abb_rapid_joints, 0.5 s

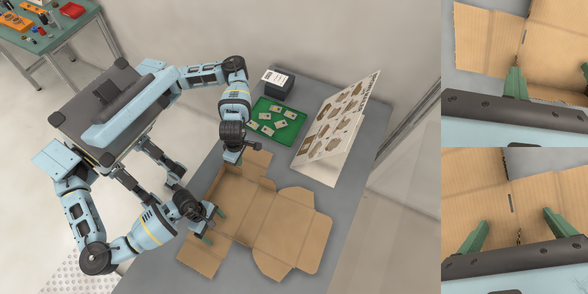R joints 117 30 -83 104 59 -83 66, 597 -96 838, 47 6 -88, 12 -99 0, 100. L joints 138 34 -91 99 96 -92 71, 543 153 926, 12 1 -99, 11 -99 0, 0. Torso joints 298. Base. Camera 814 -254 1864, -34 39 -86, 82 56 -7
T_ROB_R: MoveAbsJ [116.9,30.2,-83.2,103.6,59.0,-82.6,66.5], vmax, fine, tool0;
T_ROB_R: g_MoveTo 99.6;
T_ROB_L: MoveAbsJ [137.6,34.3,-91.3,99.0,95.7,-92.4,70.8], vmax, fine, tool0;
T_ROB_L: g_MoveTo 0.0;
Set_torso [298.0];
Set_base [0.0,0.0,0.0];

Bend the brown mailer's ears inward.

T_ROB_R: MoveAbsJ [115.6,30.5,-83.5,102.9,59.1,-81.0,66.2], vmax, fine, tool0;
T_ROB_R: g_MoveTo 100.0;
T_ROB_L: MoveAbsJ [136.4,29.4,-93.6,77.8,89.8,-87.7,54.8], vmax, fine, tool0;
T_ROB_L: g_MoveTo 0.4;
Set_torso [296.7];
Set_base [-0.1,0.0,0.0];
